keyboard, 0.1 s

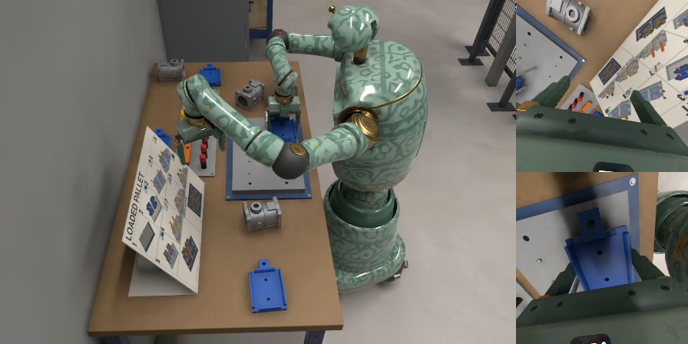R 93 1050 1259, -1 100 -2, 100 1 3, 94. L -156 849 899, 0 100 1, -88 0 -48, 110. Base. Camera 1104, 0 72 70, 100 0 0

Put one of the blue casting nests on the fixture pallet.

R> f3 x10
